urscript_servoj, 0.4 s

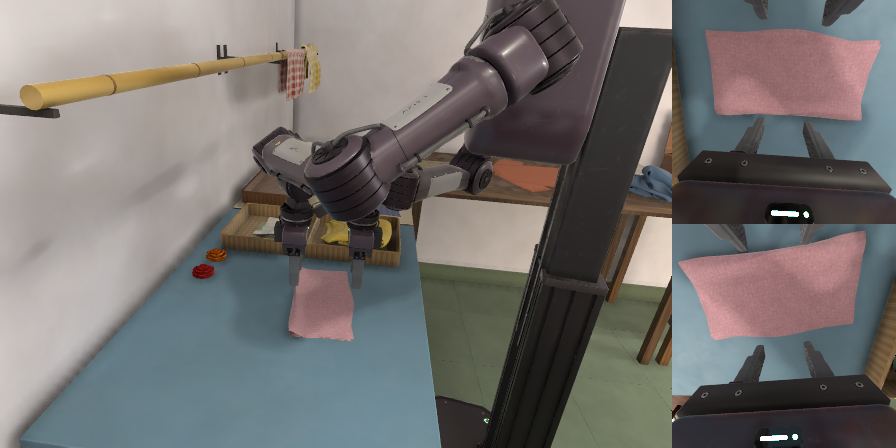R joints 6 -2 -61 93 26 -97 18, 313 97 68, 2 0 -100, 29 -96 0, 55. L joints 48 32 -69 87 -84 -34 -27, 440 135 67, 0 0 -100, -29 96 0, 55. Torso joints 825. Base. Camera 135 897 547, 25 -88 -40, -95 -30 6
servoj([0.0994, -0.0297, -1.0699, 1.6282, 0.4589, -1.6996, 0.3182]) # right
rq_move(126) # right
servoj([0.8416, 0.5614, -1.1978, 1.5218, -1.4644, -0.5962, -0.4651]) # left
rq_move(127) # left
set_torso([0.825])
set_base([0.000, 0.000, 0.0000])

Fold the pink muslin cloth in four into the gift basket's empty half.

servoj([0.0744, -0.0660, -1.0272, 1.5569, 0.4243, -1.6615, 0.2612]) # right
servoj([0.8677, 0.5878, -1.2980, 1.5178, -1.3718, -0.5571, -0.4757]) # left
set_base([0.000, 0.000, -0.0002])
